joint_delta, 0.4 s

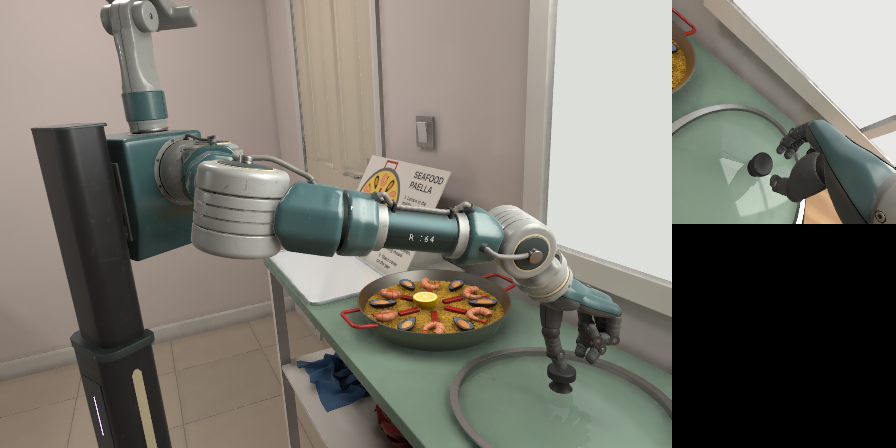R joints 86 127 -100 87 100 -37 -16, 197 -725 97, 1 -7 -100, 87 -49 4, 31, tips 15 24 125, 24 69 125, 6 70 125, -10 40 66, -21 39 60. Torso joints 701. Base. Camera -451 -848 475, 75 61 -27, 61 -79 -7

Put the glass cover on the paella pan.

R493502487522483521526519t500490500i500510500m500509500r500500500l500500500 B500500500
